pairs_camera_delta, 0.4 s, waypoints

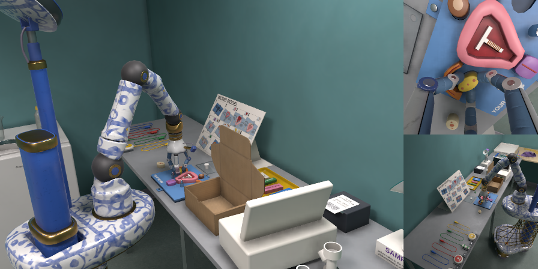R -102 156 1744, 7 93 35, -89 22 -41, 26, tips 0 -21 146, 18 10 146, -18 10 146. Base. Camera 1657, -5 -94 -34

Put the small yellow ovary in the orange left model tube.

position x=+0 y=+3 z=+1 grip=-15 thumb thumb_x=+0 thumb_y=+5 thumb_z=-2 index index_x=-4 index_y=-3 index_z=-2 middle middle_x=+5 middle_y=-4 middle_z=-2 | base forward=+0 left=+0 turn_left=+0.0
